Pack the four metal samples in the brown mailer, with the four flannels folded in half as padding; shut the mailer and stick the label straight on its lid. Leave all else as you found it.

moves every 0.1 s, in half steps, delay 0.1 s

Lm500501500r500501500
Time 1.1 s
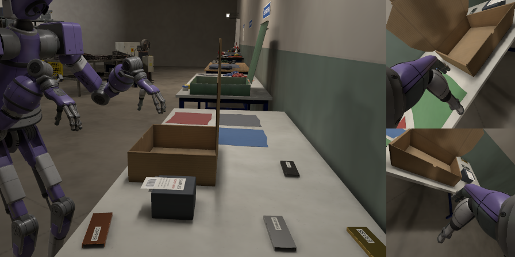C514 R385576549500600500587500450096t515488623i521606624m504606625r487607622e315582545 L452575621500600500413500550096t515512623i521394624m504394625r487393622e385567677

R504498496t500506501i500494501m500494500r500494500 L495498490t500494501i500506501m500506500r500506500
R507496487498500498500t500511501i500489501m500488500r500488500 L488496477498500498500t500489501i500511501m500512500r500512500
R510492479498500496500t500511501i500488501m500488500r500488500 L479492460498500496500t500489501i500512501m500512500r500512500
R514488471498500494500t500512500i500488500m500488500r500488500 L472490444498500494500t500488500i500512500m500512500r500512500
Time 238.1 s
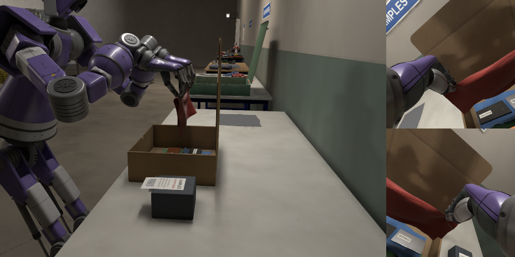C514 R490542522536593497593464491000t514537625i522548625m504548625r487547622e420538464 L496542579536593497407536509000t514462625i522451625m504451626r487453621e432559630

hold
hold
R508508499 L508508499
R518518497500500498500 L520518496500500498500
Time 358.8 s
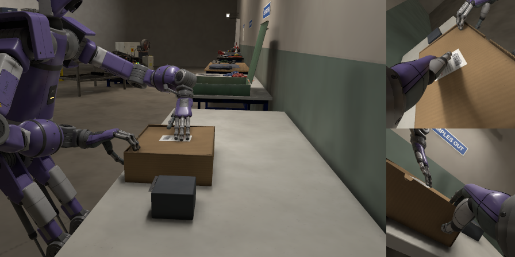C514 R447593519572569494569427494060t515509625i521584626m504585625r487585622e367558456 L489588567501599510502490599027t555396574i527362604m506347602r484360603e440540637

L522512500i499501501r499503503
L518512503
L514512503m495504505
L512512503
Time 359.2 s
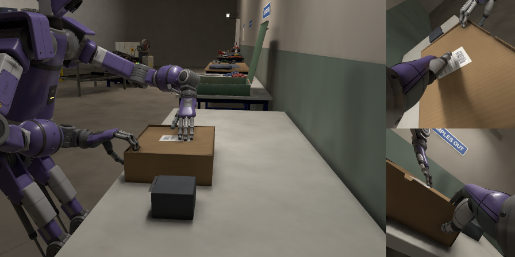C514 R447593519572569494569427494060t515509625i521584626m504585625r487585622e367558456 L493588567501599510502490599027t555396574i527362604m506347602r486360603e441539634

Lm495505505r497503502
hold
hold
L504512506r497502502
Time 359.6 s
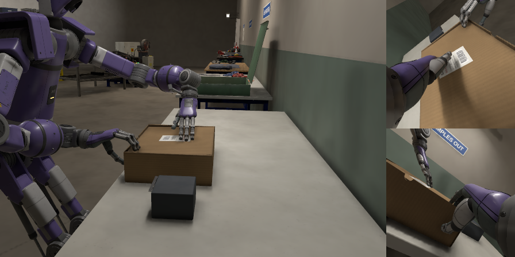C514 R447593519572569494569427494060t515509625i521584626m504585625r487585622e367558456 L493588567501599510502490599027t555396574i527362604m506347602r485360603e441539633

L505512512
Rm500490498 L505512516
L506512522m497506506r499503503
L506510526m499506507
L504512528
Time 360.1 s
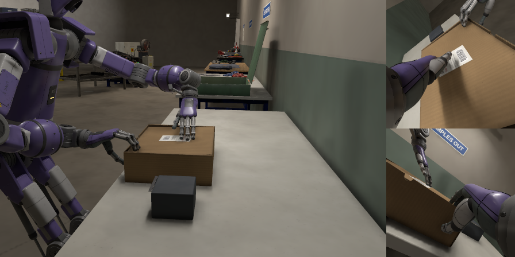C514 R447593519572569494569427494060t515509625i521584625m504584625r487585622e367558456 L494588569501599511501489599027t555396574i526362603m503346601r483359602e441539635

L502512526m500506507r500503503
L502512526
L502512526
L502512526m500507507
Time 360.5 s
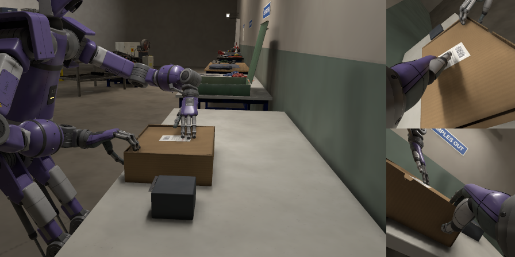C514 R447593519572569494569427494060t515509625i521584625m504584625r487585622e367558456 L494588573501599511501489599028t555396574i526362603m504346601r483359602e440539637

Ri500500499 L502512526
L502512526m501507507
L500512526
Rm499490499 L496512526i499502502
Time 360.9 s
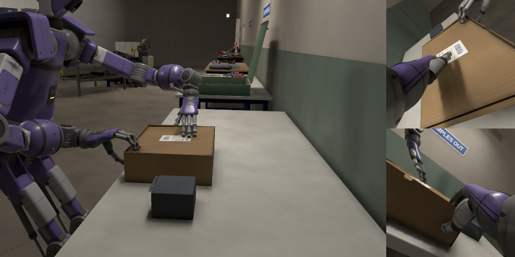C514 R447593519572569494569427494060t515509625i521584625m504584625r487585622e367558456 L495588577501599511501489599027t555396574i526362603m504346601r483359602e439539639

Ri500500501 L492512523
L485512517
L481514512r501502502
L479514508i501501501
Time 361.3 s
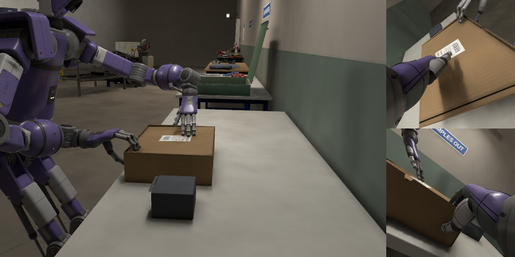C514 R447593519572569494569427494060t515509625i521585625m503584625r487585622e367558456 L493588580501599511500489599027t555396574i524362603m503347602r482360603e438539642

L478514506i502501501m503506507
Ri500499500m500490499 L476514506
L476514506m505506506r501502502
Rm501490500 L476514504
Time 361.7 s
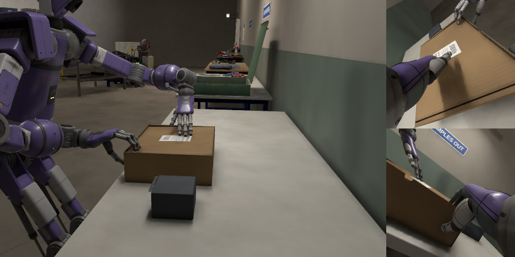C514 R447593519572569494569427494060t515509625i521585625m503584625r487585622e367558456 L490588581501599511499489599027t555396574i524362604m502347602r482360603e435540646

L476514504m505506506
L474514504
Rm500491499 L474514504
L476514504i501501501
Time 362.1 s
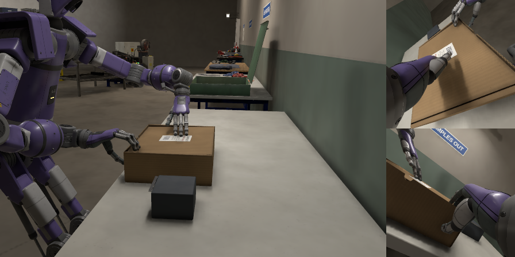C514 R447593519572569494568427494060t515509625i521585625m504584626r487585622e366558456 L485588581501599511498489599027t555396574i524362604m503347602r482360603e433541649

L476512504
Ri500499500 L476514504
L476514504
L474512504
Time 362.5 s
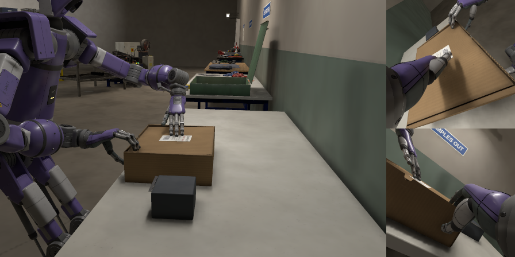C514 R447593519572569494568427494060t515509625i521585625m504584626r487585622e366558456 L481588582501599511498489599027t555396574i524362604m503347602r482360603e431541652

L474512504
L476514504
L476514504i502501501
L476512506
